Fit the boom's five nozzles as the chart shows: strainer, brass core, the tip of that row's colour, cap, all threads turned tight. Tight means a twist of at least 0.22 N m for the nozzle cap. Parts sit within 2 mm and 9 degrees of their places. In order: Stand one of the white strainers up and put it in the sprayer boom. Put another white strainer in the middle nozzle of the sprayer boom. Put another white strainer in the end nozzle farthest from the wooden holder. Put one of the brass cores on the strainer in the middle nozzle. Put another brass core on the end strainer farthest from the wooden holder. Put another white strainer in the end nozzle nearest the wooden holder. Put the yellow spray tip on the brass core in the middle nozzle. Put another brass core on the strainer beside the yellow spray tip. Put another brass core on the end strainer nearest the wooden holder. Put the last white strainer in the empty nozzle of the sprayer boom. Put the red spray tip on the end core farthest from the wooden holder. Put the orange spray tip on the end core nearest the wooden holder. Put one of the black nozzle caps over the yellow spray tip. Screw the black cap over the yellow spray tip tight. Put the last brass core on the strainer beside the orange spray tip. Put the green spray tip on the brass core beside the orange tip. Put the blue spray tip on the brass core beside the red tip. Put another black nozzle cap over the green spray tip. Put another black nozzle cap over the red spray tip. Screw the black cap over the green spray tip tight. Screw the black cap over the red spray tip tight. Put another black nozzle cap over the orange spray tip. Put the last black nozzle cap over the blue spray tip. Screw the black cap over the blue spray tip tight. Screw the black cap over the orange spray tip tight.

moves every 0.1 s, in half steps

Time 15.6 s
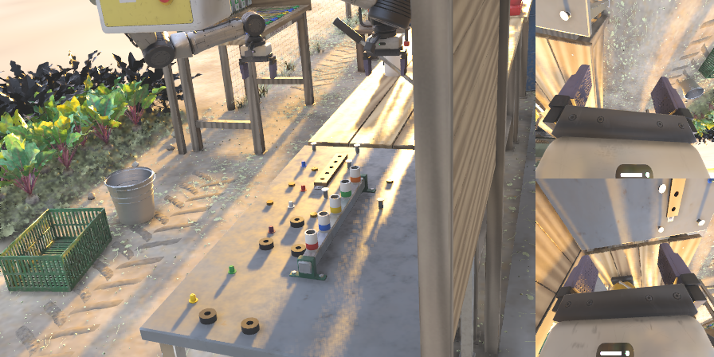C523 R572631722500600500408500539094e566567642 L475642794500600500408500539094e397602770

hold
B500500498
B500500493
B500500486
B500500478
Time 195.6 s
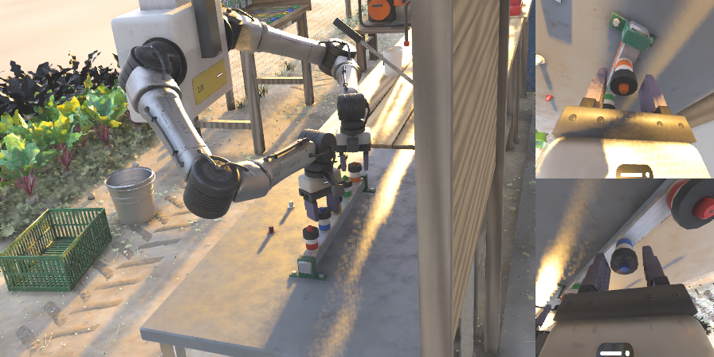C523 R512684610500600500421500438051e455631552 L540684676500600500600500494051e539625756

R500500500500384500500 L500500500500382500500
R500498500500384500500 L498500501500384500500
R500498500500394500500 L500500500500384500500e486526502
R500500500500412500475 L499500498500384500500
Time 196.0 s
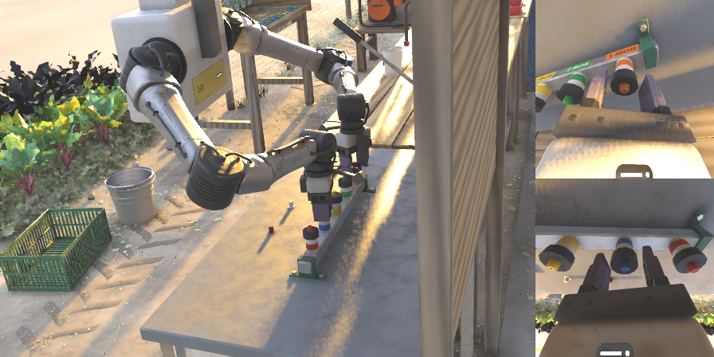C523 R512684610500600500490500401051e457625550 L540684676500600500571500570051e535631757

R500502500500448500500 L500500500502384499500
R500502500500480500500 L498502501500384500500
L500500500500384500500e482530499
L500500500500384500500
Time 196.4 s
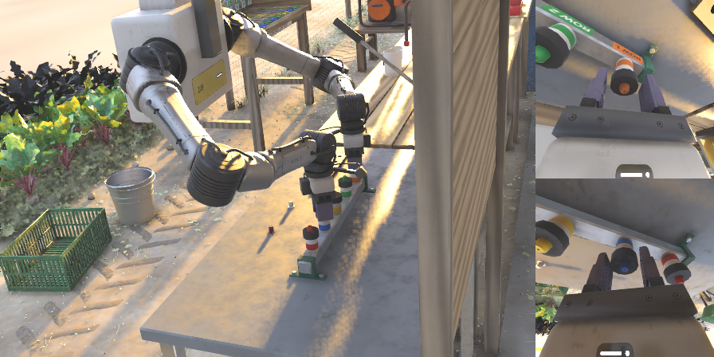C523 R512684610500600500513500401043e458624550 L540684676500600500507500600051e532637757

L501500497500394500500
L499502498500412500475
L500502500500446500500
hold
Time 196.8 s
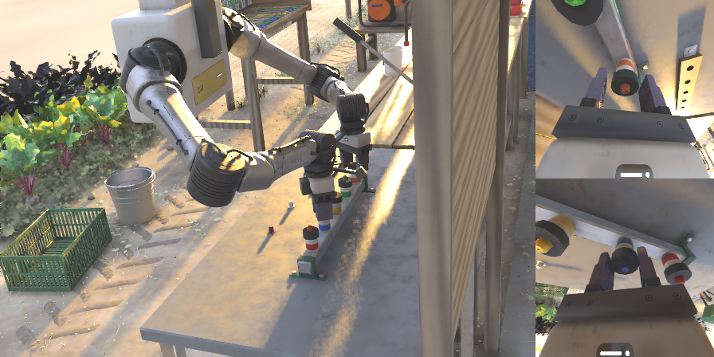C523 R512684610500600500513500401038e458624550 L540684676500600500439500579051e528643757

L500502500
hold
hold
hold
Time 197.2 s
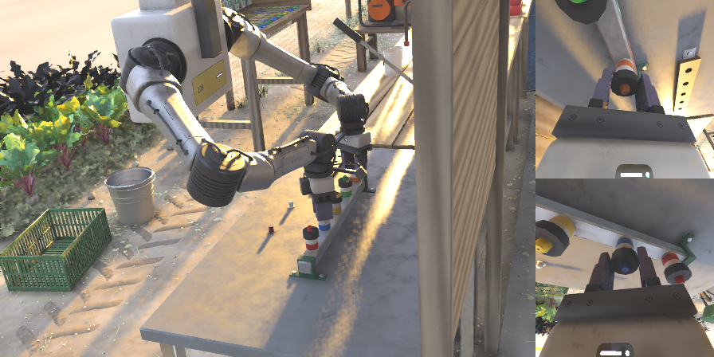C523 R512684610500600500513500401038e458624550 L540685676500600500438500579038e528643757

hold
hold
R500500500500534500500 L500500500500534500500e512484501
R500500500500570500500 L500500500500572500500
R502500499500598500500 L500500500500598500500
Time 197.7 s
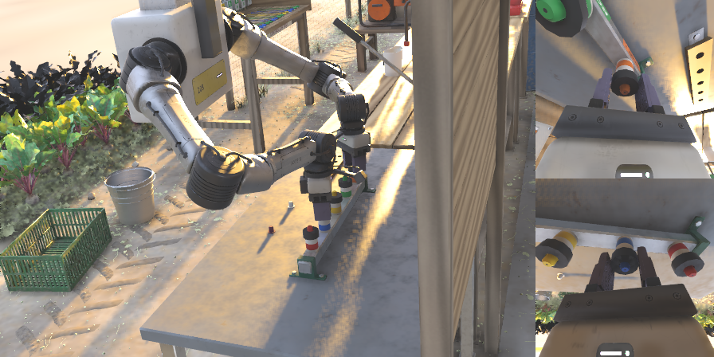C523 R512685610500600500490500401038e457626550 L540685676500600500459500591038e530640757

R502500499500610500500e492518506 L500500500500608500500
R502500499500616500500 L500500500500614500500
R501500497500616500500 L500500500500618500500
R501500497500616500500 L500500500500618500500e522464499
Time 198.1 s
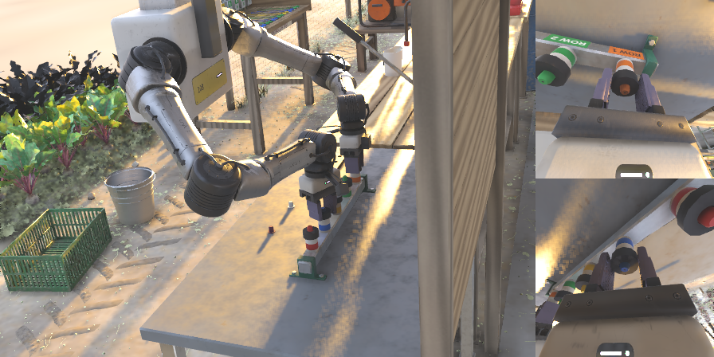C523 R512685610500600500416500446038e455630552 L540685676500600500546500589038e533634757

R499500498500616500500 L500500500500616500500
R499500498500618500500 L500500500500616500500
R499500498500618500500 L500498500500618500500
R499500498500618500500 L501498502500618500500
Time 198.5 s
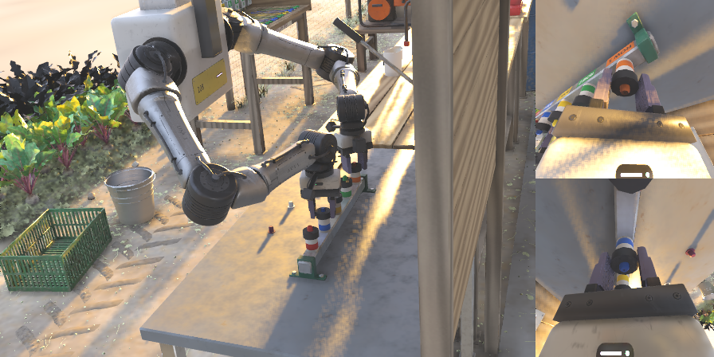C523 R512685610500600500404500527038e452637554 L540685676500600500597500525038e537628757

R499500498500618500500 L501498502500618500500
R499498498500616500500 L501498502501616502500e516466497
R497498499500616500500 L501498502501616502500
R497498499500618500500 L501498502501616502500
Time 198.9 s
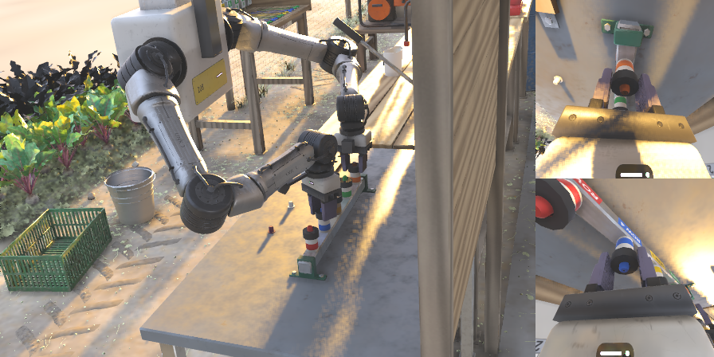C523 R512685610500600500446500584038e449644558 L540685676500600500589500455038e540622756

R497498499500618500500 L503498501501616502500
R497498499500616500500 L503498501501618502500
R497498499500616500500 L503498501500618500500e514468492
R497498499500616500500e491518515 L503498501500616500500
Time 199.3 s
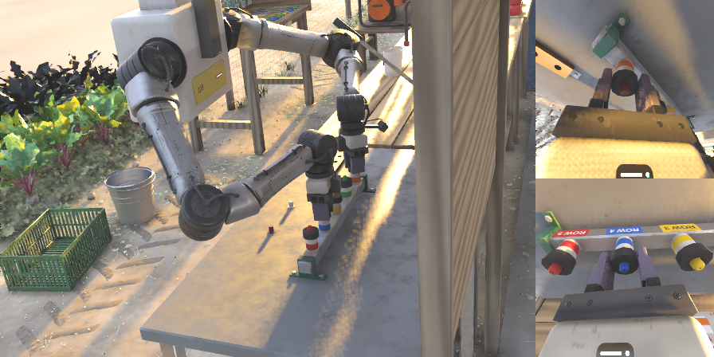C523 R512685610500600500536500593038e446651564 L539685676500600500516500401038e542616754

R497498499500616500500e494510507 L503498501500616500500
R497498499500606500500e498500501 L503498501500616500500
R498498501500588500513 L503498501500616500500
R498498501500552500500 L503498501500606500500
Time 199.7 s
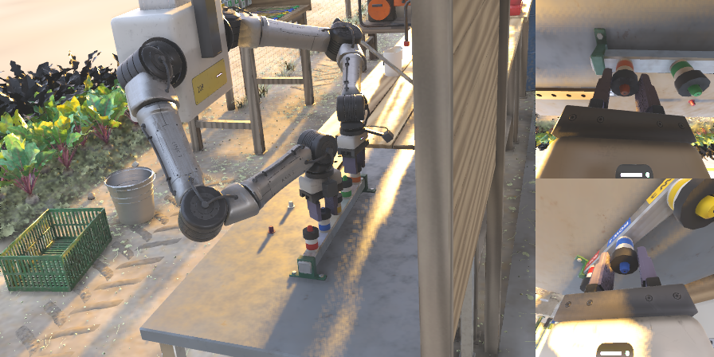C523 R512685610500600500585500553038e445653565 L539685676500600500446500416038e544611752

R498498501500520500500 L503498501500588500513
R500498500500504500500 L502496499500554500500
hold
R501500502
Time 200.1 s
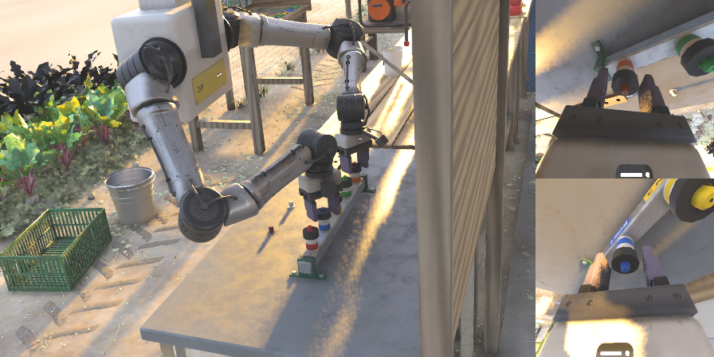C523 R512684610500600500589500545051e445654566 L540684676500600500416500445051e545608752

L500500500
L500502500500500500500
hold
L500500500
hold
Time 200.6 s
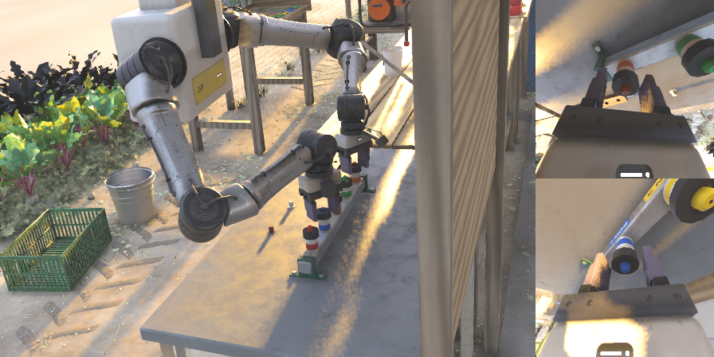C523 R512685610500600500589500545051e445654566 L540685676500600500416500445051e545609752

hold
R500500500500466500500 L500500500500480500500
R500500500500428500500 L500500500500456500500
R500500500500402500500e515462467 L500500500500424500500
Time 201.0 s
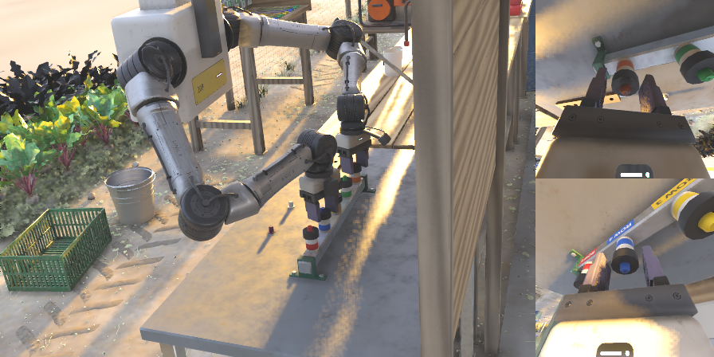C523 R512685610500600500570500572051e446652564 L540685676500600500430500429051e545610752

R500500500500390500500 L500500500500402500500
R499498498500386500500 L500500500500390500500
R500498500501384502500 L500500500502386499500e494520505
R500500500501384502500 L500500500502386499500
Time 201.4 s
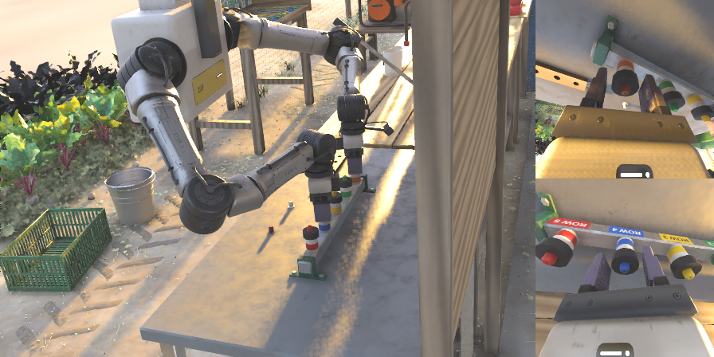C523 R512685610500600500496500600051e449644558 L540685676500600500501500400051e543614754

R502500499500382500500 L500500500499388498500
R500500500500382500500 L500500500499388498500
R498500501500384500500 L498500501500386500500
R500500500500384500500 L500500500500386500500e490522502
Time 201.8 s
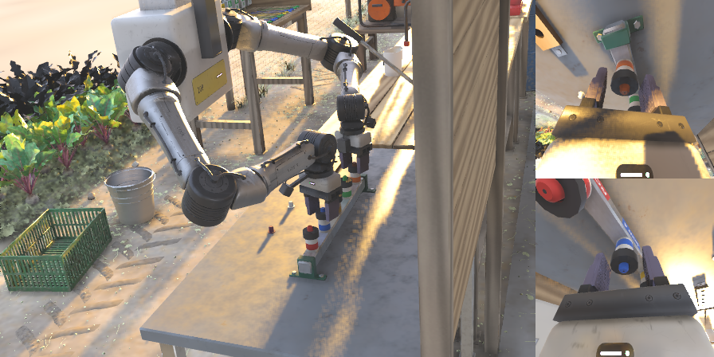C523 R512685610500600500430500571051e452637554 L540685676500600500565500424051e541620755

R500500500500384500500 L500500500500388500500
R500500500500384500500 L502500499500388500500
R500500500500384500500 L500502500500386500500
R500498500500384500500 L500500500500386500500
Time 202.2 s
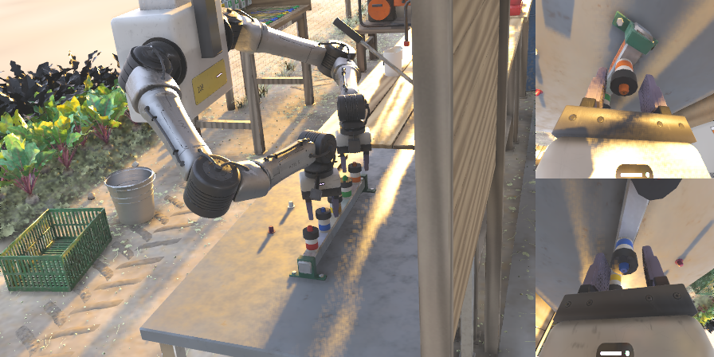C523 R512685610500600500401500486051e455631552 L540685676500600500600500505051e539625756

R500498500500384500500 L499500498500386500500e488524503
R500500500500394500500 L500500500500386500500
R500500500500412500475 L500500500500388500500
R500502500500446500500 L498500501500388500500
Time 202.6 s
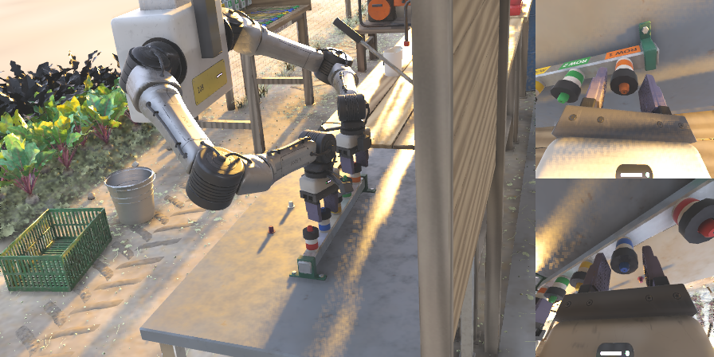C523 R512684610500600500433500426051e457626550 L540685676500600500565500576051e536630757

R500502500 L498500501500388500500
L500500500500386500500e484528499
L500500500500386500500
L499500498500386500500
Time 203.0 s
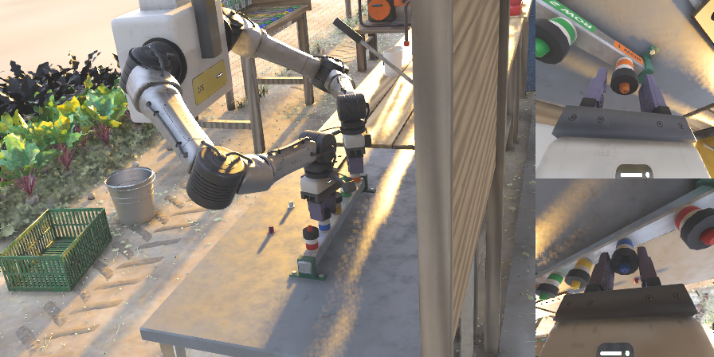C523 R512685610500600500436500423038e457626550 L540684676500600500490500599051e532637757

L497502499500388500500
L499502498502388499500e480530494
L500500500500390500500
L502498499500410500500
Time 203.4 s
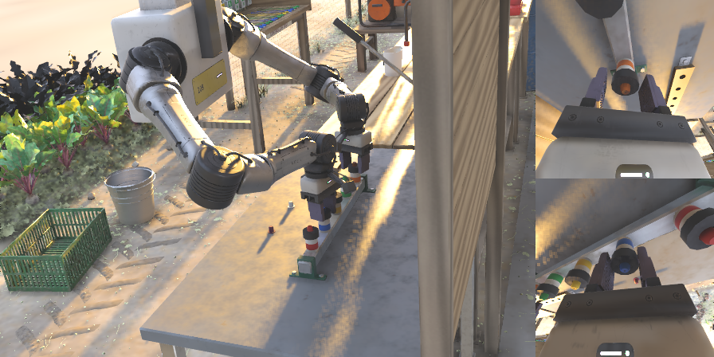C523 R512685610500600500436500424038e457626550 L540684676500600500422500563051e527643756

L500500500500438500475
L499502498500468500500
L498504501
L500502500
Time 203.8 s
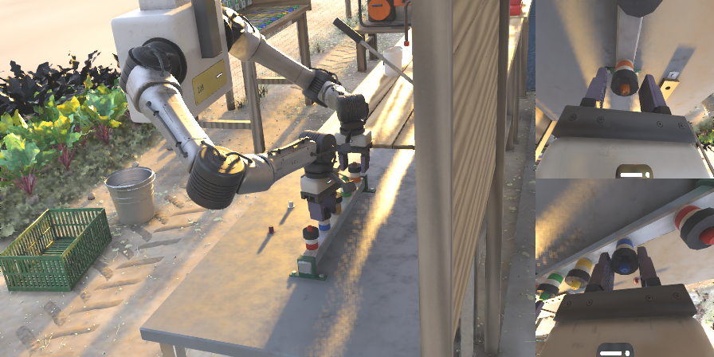C523 R512685610500600500436500424038e457626550 L540685676500600500411500546049e525646756

hold
hold
hold
hold
hold
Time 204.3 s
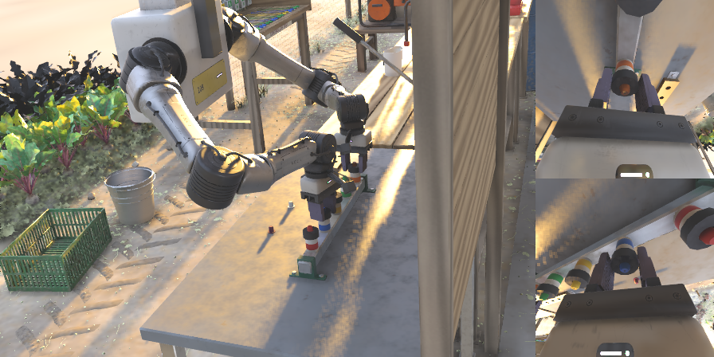C523 R512685610500600500436500424038e457626550 L540685676500600500411500546038e525646756

R500500500500534500500 L499500498500526500500
R500500500500570500500 L499500498500554500500
R500500500500598500500e492518506 L499500498500582500500e522470505
R500500500500610500500 L500500500500598500500
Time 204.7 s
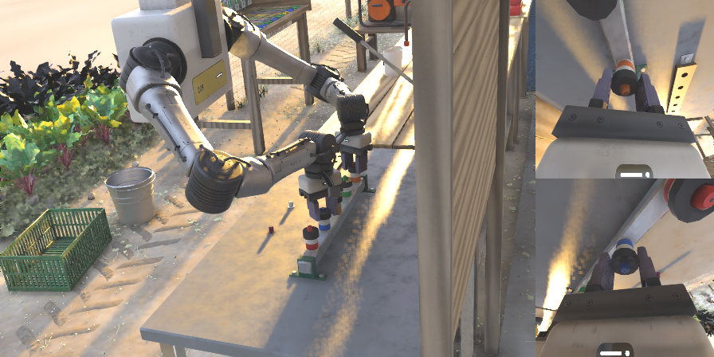C523 R512685610500600500406500466038e456628551 L540685676500600500439500579038e527643757

R500500500500616500500 L500500500500606500500
R499500498500616500500 L500500500500608500500
R499500498500616500500 L500500500500610500500e523466503
R499500498500618500500 L500500500500610500500
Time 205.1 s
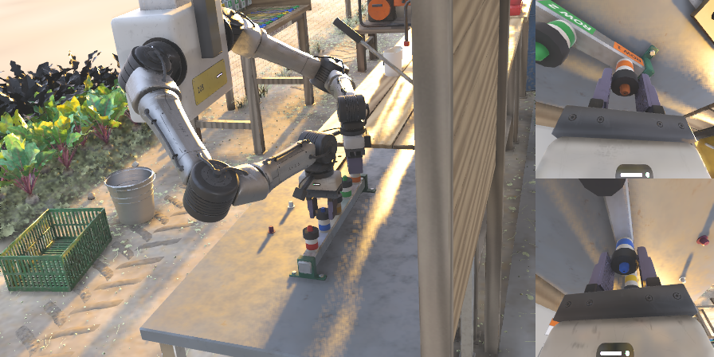C523 R512685610500600500411500546038e454634553 L540685676500600500511500599038e532637757

R499500498500618500500 L500500500498608501500
R499500498500616500500 L500500500498608501500
R499498498500616500500 L500500500500608500500
R500498500500618500500e485526516 L500500500500610500500e520466500
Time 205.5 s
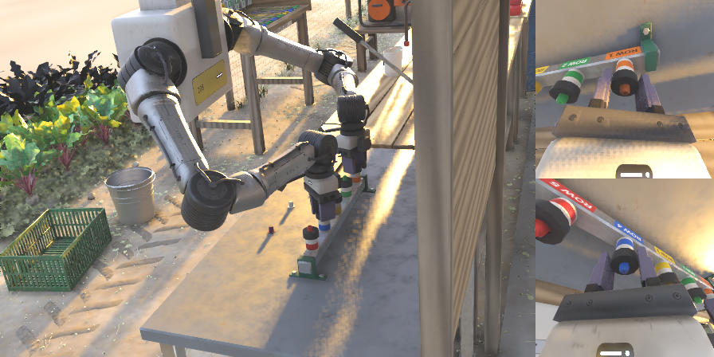C523 R512685610500600500474500597038e451641557 L540685676500600500577500563038e536631757

R500498500500618500500 L500498500500610500500
R500498500500616500500 L501498502500610500500
R500498500500616500500 L501498502500608500500
R500498500500618500500 L501498502501608502500
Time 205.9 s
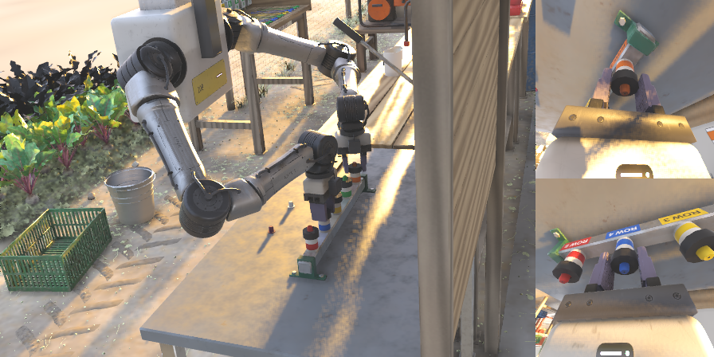C523 R512685610499600500555500584038e448648561 L540685676500600500600500490038e539625756

R500498500500618500500 L501498502501608502500
R500498500500616500500e489522518 L501498502500608500500
R500498500500616500500e494508507 L503498501500610500500
R500498500500614500500e498502501 L503498501500610500500
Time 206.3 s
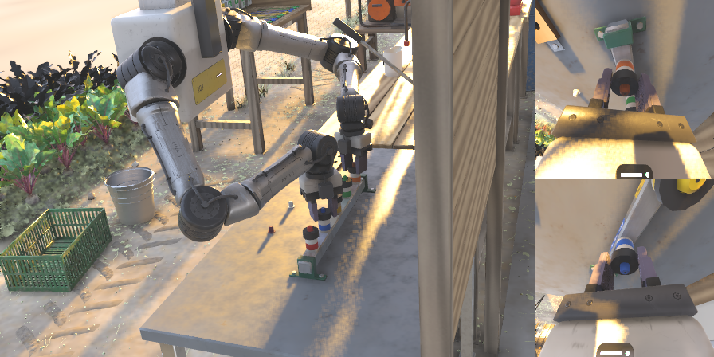C523 R512685610500600500599500516038e445653565 L539685676500600500564500423038e541620755

R500498500500606500500 L503498501500608500500
R500498500500588500513e492520517 L503498501500606500500e512470492
R500498500500554500500 L503498501500592500500
L503498501500574500500
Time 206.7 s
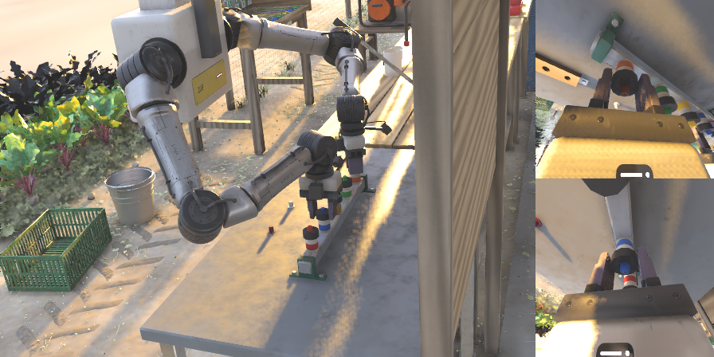C523 R512685610500600500594500466038e444656568 L539685676500600500506500400038e543615754

L503498501500556500500
L502498499500548500500
R499500503500500500500 L498498501500542500500
L498498501500536500500
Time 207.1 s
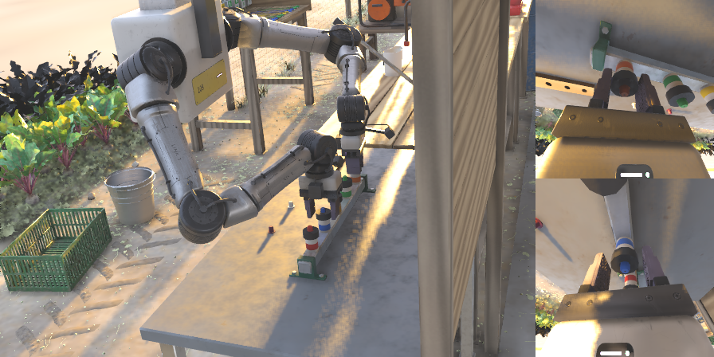C523 R512685610500600500593500464051e444656568 L540685676500600500472500404038e544613753

R500500500
L501498502502508499500
hold
hold
R501500502500480500500 L500498500500502500512
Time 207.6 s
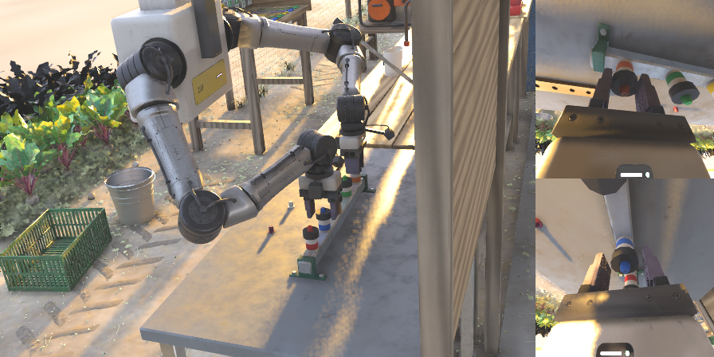C523 R512685610500600500593500464051e444656568 L540685676500600500464500407038e544612753

R501500502500456500500
R500500500500424500500
R500500500500402500500
R500500500500390500500
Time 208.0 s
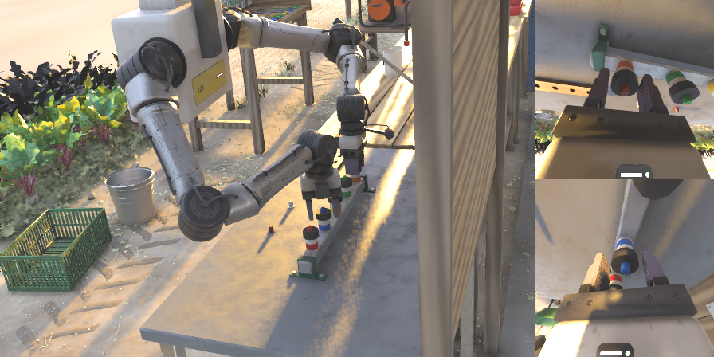C523 R512685610500600500599500512051e446651564 L540685676500600500464500407050e544612753

R500500500500388500500e516460468 L500496500500500500510
R499500498500386500500 L499482503500498500500
R500498500500386500500 L496466502500488500500
R500500500500386500500 L489460505500460500500
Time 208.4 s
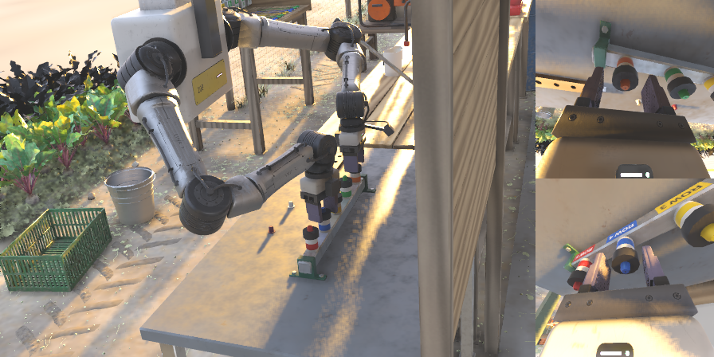C523 R512685610500600500560500580051e449644558 L539681676500600500466500406060e544611754

R501500502500386500500 L480464509500428500500
R500500500501388502500 L473472513500406500500e496500515
R500500500501388502500 L470476512502394499500e494508516
R500500500500386500500 L470478512500390500500e491514515
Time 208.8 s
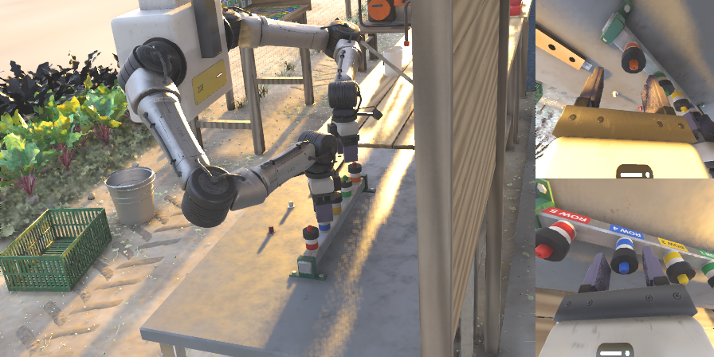C523 R512685610499600500483500599051e452637555 L535675678501600500526500404060e544611757

R499500498500386500500 L468480512500388500500
R498500501500386500500 L466480513501388502500
R500498500500386500500 L468480512501388502500
R502498499500388500500 L468480512500388500500
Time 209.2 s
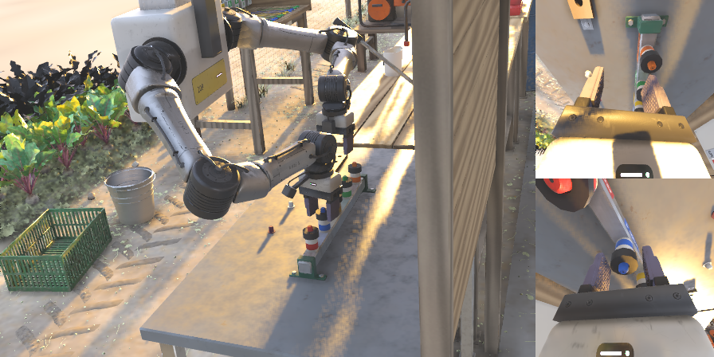C523 R512685610500600500417500555051e455631552 L528671681500600500588500452060e541615761

R500500500500392500500 L469480514500388500500
R500500500500412500500e514474492 L469480514500388500500e492516510
R500500500500436500475 L468480512500388500500
R502500499500466500500 L470480512500388500500
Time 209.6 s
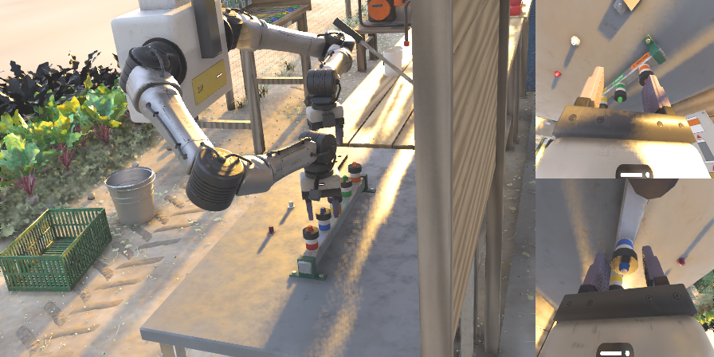C523 R512685610500600500400500495051e457626551 L521666683500600500596500529060e539619763

R500502500 L470482512501392502500
L472484511501402502500
L476486509500418500500
R500500500 L483488506500440500500
